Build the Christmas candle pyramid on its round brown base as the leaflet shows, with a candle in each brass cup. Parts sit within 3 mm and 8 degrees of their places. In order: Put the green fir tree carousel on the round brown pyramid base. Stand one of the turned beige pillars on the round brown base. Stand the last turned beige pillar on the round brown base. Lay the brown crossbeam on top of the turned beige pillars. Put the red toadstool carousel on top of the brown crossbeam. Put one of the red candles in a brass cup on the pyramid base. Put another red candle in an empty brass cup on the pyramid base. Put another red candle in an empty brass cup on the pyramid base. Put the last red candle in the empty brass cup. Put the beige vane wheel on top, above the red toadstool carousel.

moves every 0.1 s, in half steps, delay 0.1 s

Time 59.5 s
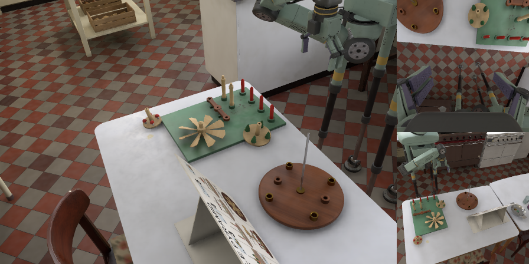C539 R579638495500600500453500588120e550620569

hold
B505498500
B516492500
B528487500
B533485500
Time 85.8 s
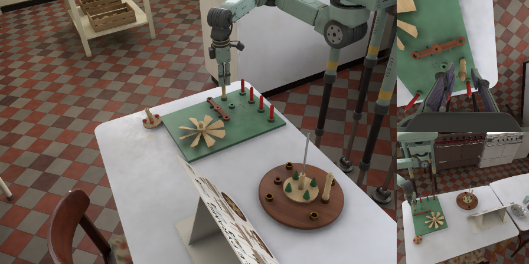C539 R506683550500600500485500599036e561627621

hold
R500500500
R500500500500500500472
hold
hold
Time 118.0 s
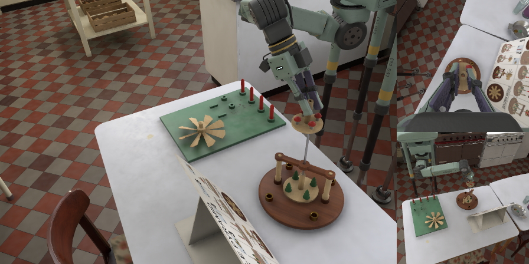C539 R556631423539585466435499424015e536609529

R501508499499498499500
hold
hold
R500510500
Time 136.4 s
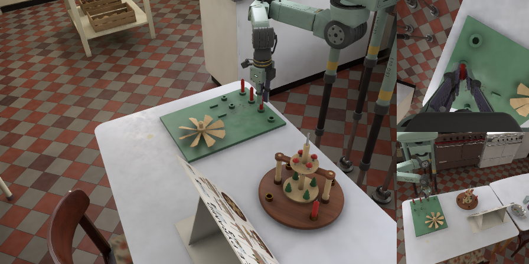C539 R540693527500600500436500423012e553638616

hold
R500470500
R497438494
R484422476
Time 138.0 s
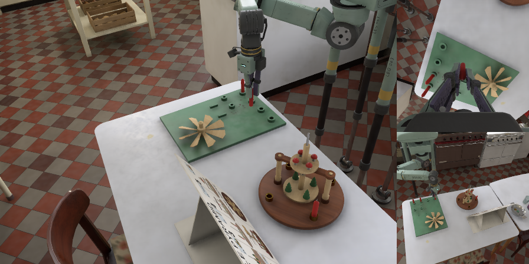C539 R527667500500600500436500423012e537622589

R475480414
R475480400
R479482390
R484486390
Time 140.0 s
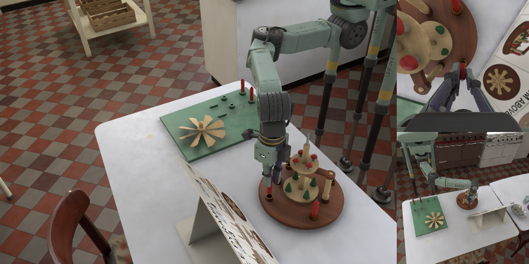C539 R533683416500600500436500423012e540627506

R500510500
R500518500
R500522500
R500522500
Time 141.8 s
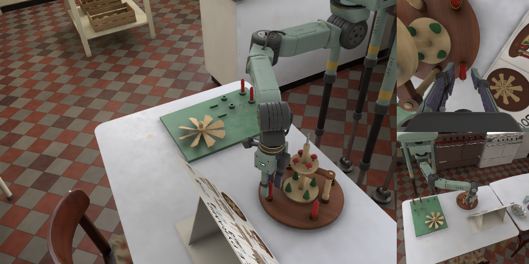C539 R533690416500600500436500423036e539631506

R500442500
R500418500
R500412508
R500414534500498500500
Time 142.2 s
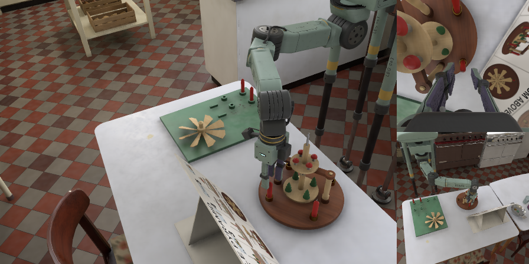C539 R533675417500600500436500423036e541623507

R499424564500496500500e480464558
R500442586500496500500e470474582
R501460602501496499500
R500474606501496499500
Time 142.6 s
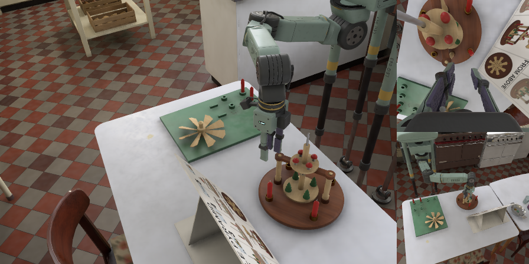C539 R533662431499600499438499421036e535617523

R502480610501496499500
R502486610501496499500
R503492612503496497500
R500496612503496497500e494504603
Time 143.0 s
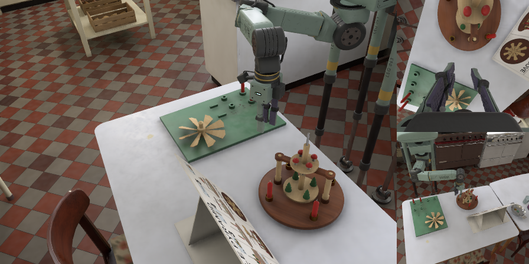C539 R533658454499600499441498419036e531614547

R502498613501496499500e500508606
R502502613501496499500e506512606
R502504613501496499500e513516607
R502508613501496499500e523512609
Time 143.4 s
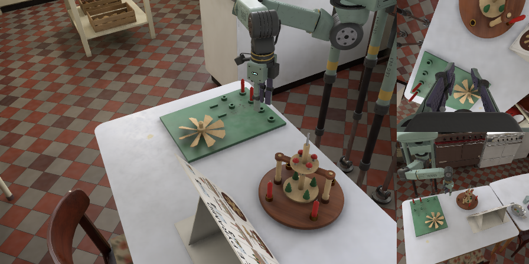C539 R533658481499600499443499418036e532616570

R500510612501496499500e538492610
R502512610501496499500e545494608
R502514610501496499500
R502520610501496499500
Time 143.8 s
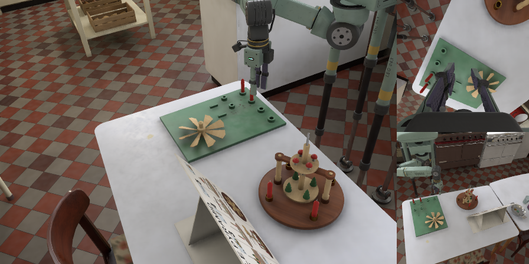C539 R533660505499600499446499416036e541617594

R502524607501496499500e566504598
R502530610503496500500e576500597
R502534607503496500500
R501544599501496499500
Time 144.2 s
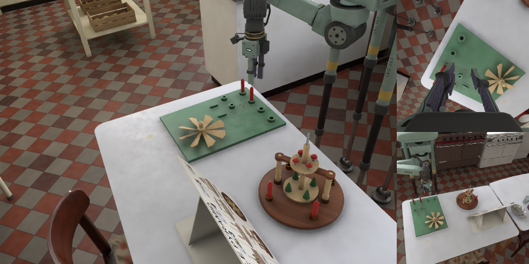C539 R533665525499600499448499415036e555620615

R501554591501496499500
R501556565
R500552534501498499500
R499532513
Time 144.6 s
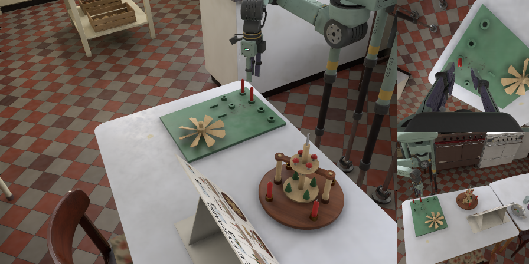C539 R533678542500600499450499413036e566630626

R500512503
hold
hold
R500522500
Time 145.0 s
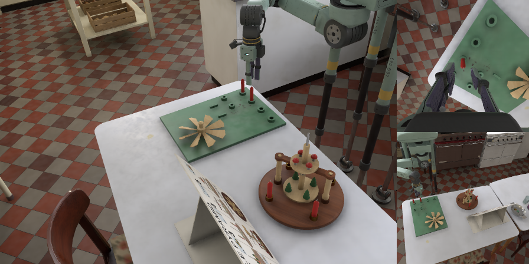C539 R533679543500600500451500413036e566630626

R501546499
R501556499
R501552499e499530501
R501538501e503526506
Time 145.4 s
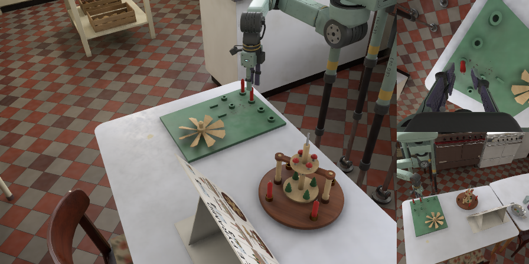C539 R533690542501600500451500413036e566636626

R500522500
R500510500
R500504500
hold
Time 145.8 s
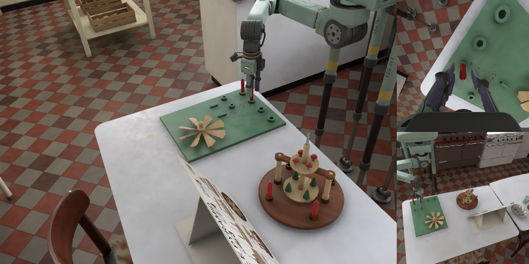C539 R533693542500600500451500413036e566638627

R500500500501500501464
hold
hold
hold
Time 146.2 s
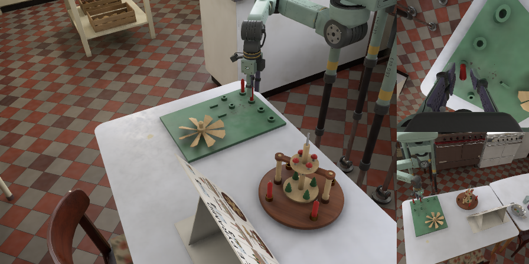C539 R533693542500600500451500413021e565637626

hold
hold
hold
hold
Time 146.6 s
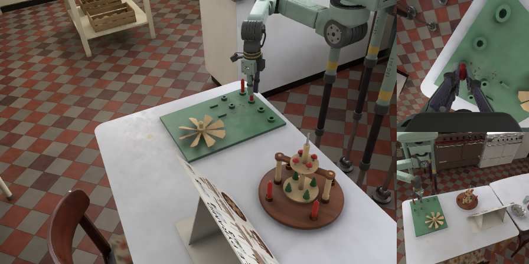C539 R533693542500600500451500413012e565637626

hold
hold
R500468500
R501438496
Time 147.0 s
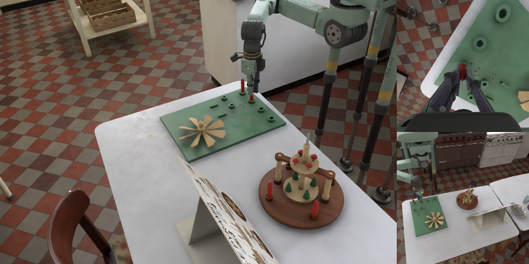C539 R533692542500600500451500413011e565636626

R510424473500498500500
R520424447500496500500
R530438423500496500500
R534452410499496499500
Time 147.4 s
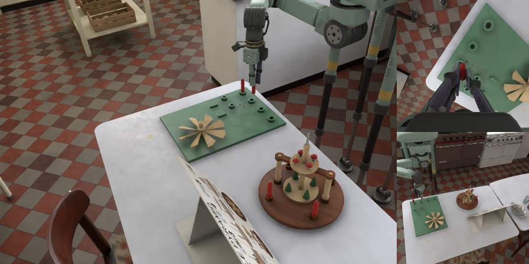C539 R536676535499600501452500412011e559625619

R536466412499496499500e440468433
R533476420499496499500
R521488450
hold
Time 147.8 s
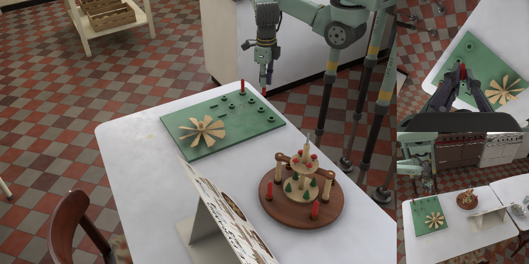C539 R543669518499600501455500411011e548619606

R500500500
hold
R503500494
R511496472
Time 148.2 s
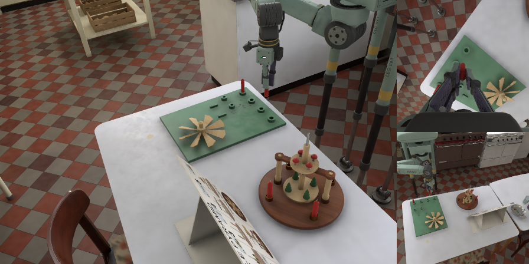C539 R544669517500600500454500411011e548619606

R520490447500498500500
R529488425500496500500
R534488410500496500500
R540490405500496500500e459472399
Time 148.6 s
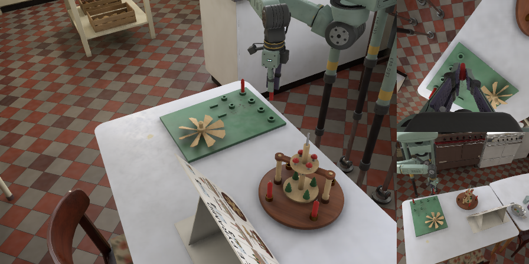C539 R550667502500600501456501410011e541613591

R540492402499496499500e465478396
R540494402499496499500e467486393
R538496403499496499500e464514387
R540500402499496501500e472518386
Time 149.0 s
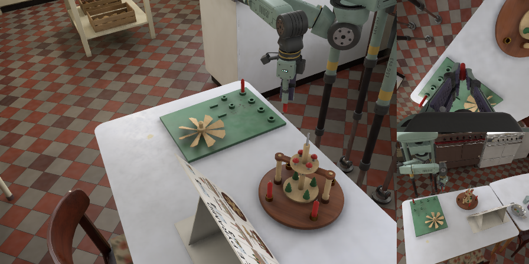C539 R557666484500600501459501409011e533610567

R538506403499496501500e486506391
R540506402499496501500
R540508402499496499500
R540512402499496499500
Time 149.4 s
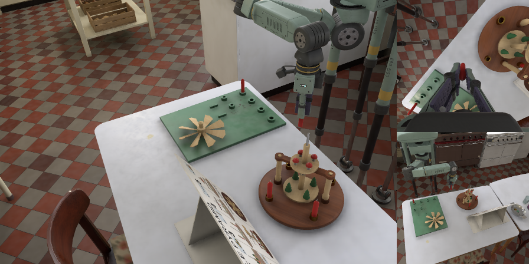C539 R566667463500600501461501408011e533610543

R537516405497496500500
R537522405497496500500
R534528408497496500500e521520406
R533540415e523526413
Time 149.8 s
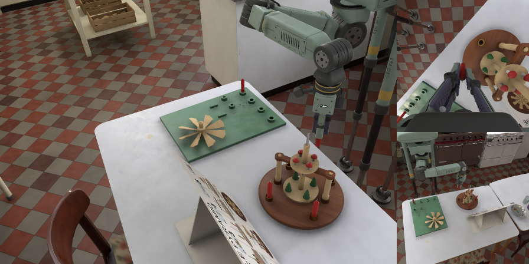C539 R574671442501600501464502407011e537612521

R529550425497496500500e522530426
R518548450e513528452
R510544473
R501526490
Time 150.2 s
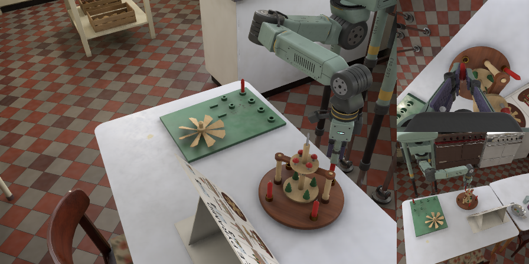C539 R580681428501600501466501406011e541618509

R499510499500498500500
R500500500
hold
R500502500
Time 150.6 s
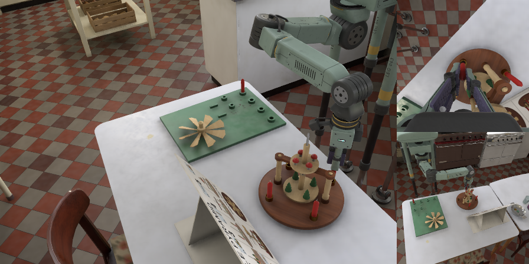C539 R580683428501600501467501406011e541619509

R497508500
R496518499
R497522500
R500522500
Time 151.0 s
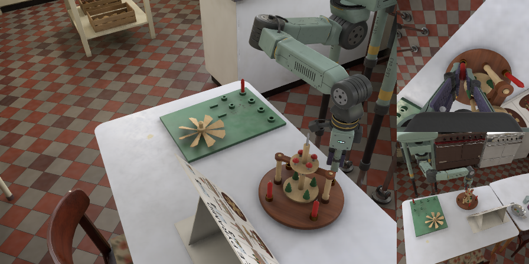C539 R580686428501600501467501406011e540620509

R500522500
R500522500
R500514500
R500502500499500501500
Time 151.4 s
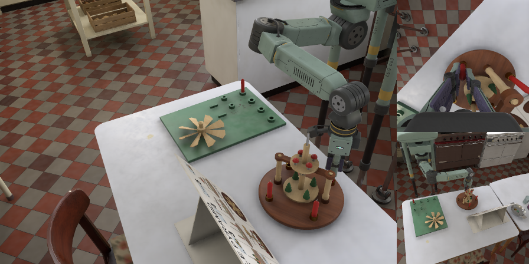C539 R580690428501600501467501406011e540622509

hold
hold
R499500499500500500525
hold
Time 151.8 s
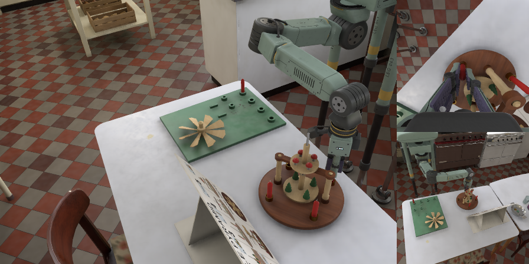C539 R580690428500600500467500406011e540622509

hold
hold
hold
hold
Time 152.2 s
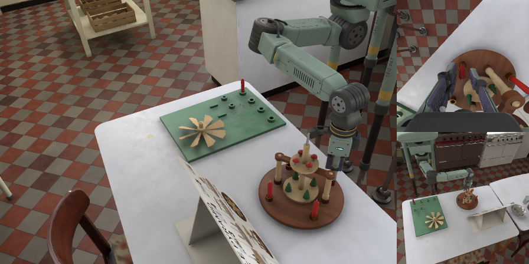C539 R580690428500600500467500406037e540622509

hold
hold
R500470500
R499440504
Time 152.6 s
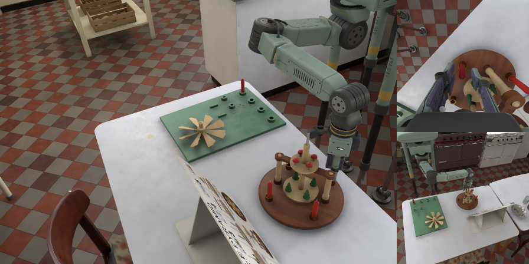C539 R580688428500600500467500406037e540621509

R493418516
R485416533
R477426558
R469442581e476476582
